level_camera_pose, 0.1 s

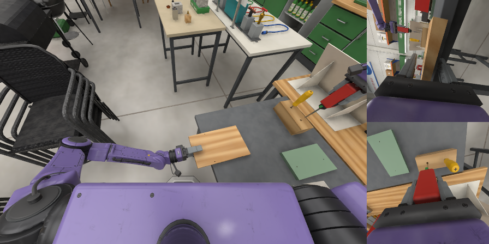R 632 381 335, 4 100 1, -19 0 98, 46. L 81 628 189, 97 -1 24, 0 100 1, 55. Base. Head 0 60. Camera 637, 0 87 50, 100 0 0
R658595334504600501481500598046 L520657297597499524500600501055 B500500500 E500500

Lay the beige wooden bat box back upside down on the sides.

R658595334504600501481500598036 L526657299597500524500600501055
